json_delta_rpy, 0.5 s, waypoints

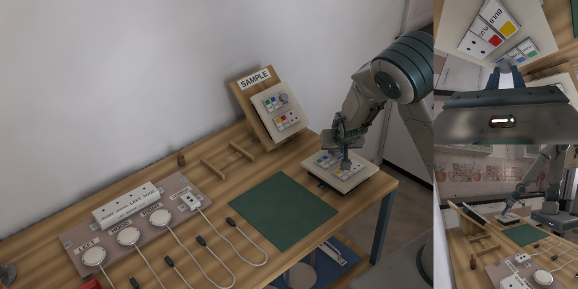R 500 -50 74, 47 -32 -82, 55 83 0, 27. Base. Camera -208 698 886, 71 -35 -61, -51 -86 -9

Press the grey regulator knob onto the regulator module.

{"arm": {"position": {"x": -0.2, "y": 0.5, "z": -20.8}, "grip": 0.14}}
